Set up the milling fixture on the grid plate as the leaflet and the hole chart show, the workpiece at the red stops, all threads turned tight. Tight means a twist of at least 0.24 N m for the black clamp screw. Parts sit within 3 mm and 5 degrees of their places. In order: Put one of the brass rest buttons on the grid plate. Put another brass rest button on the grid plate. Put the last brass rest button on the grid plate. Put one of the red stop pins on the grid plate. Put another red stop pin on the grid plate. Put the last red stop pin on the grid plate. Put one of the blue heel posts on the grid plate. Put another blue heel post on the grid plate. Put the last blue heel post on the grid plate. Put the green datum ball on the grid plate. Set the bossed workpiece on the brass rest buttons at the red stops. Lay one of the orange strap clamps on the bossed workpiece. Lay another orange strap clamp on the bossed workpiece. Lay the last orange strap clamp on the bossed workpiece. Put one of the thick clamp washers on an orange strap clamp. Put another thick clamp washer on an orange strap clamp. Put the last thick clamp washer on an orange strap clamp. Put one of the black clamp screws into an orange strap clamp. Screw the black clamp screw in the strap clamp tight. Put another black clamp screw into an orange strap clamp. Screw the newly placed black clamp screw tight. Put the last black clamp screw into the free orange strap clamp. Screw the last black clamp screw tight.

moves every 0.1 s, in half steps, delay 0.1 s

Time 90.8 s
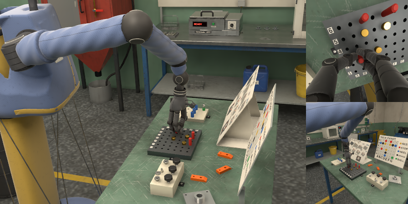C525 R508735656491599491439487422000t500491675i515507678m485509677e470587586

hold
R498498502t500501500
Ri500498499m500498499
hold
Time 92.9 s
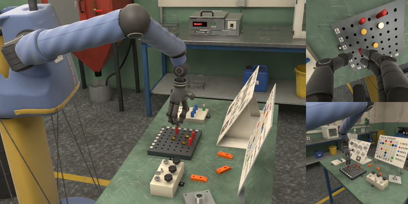C525 R511722661492599493432489427022t500477677i515521678m485521678e469581587

R544488586500528498500e527516567
R545498592500532498500e531524578
R546498594502532498500e528530574
R545496592501532496500
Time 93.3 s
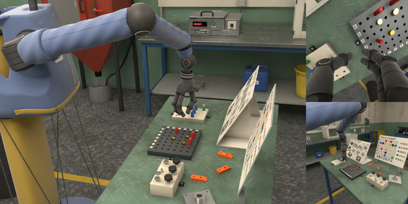C525 R520721678491599494419489442022t500477677i515521678m485522678e473583599

R545500590501530496500
R540506585501526496500
R534514570499520496500
R519524543499512496500
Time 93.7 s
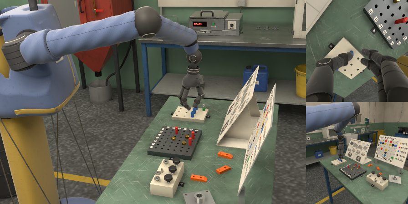C525 R529722696492600497409491460022t500477677i515521678m485522678e478590615

R507526519
hold
R498502500
hold
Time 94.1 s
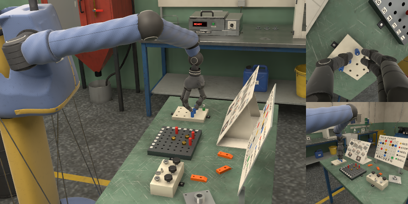C525 R531726700493600497407492464022t500477677i515521678m485522678e480595621

R496498503500500500500
R498498502
hold
hold
hold
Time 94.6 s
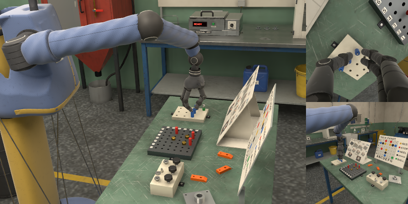C525 R531726700493600497407492463022t500477677i515521678m485522678e480595621

hold
R496500503
R496512503
R497526505
R499532504
R498530502t500503500i500497500m500497500
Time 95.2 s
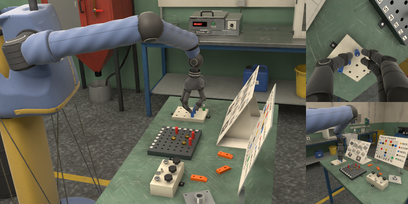C525 R531730701493600497407492463022t500477677i515521678m485522678e481598621

R498522500t500503499i500498499m500498499
R498514500t500502500i500498500m500497500
R498506502t500502500i500499500
Rt500501501
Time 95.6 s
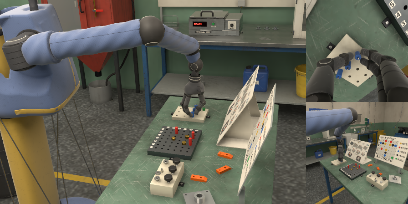C525 R531735701493600497407492463018t500479676i515519677m485519678e481601622

Rt500502500i500498500m500499500
Rt500503500i500497500m500497500
Rt500505500i500496500m500495500
Rt500505500i500496500
Rt500505500i500496500m500495500
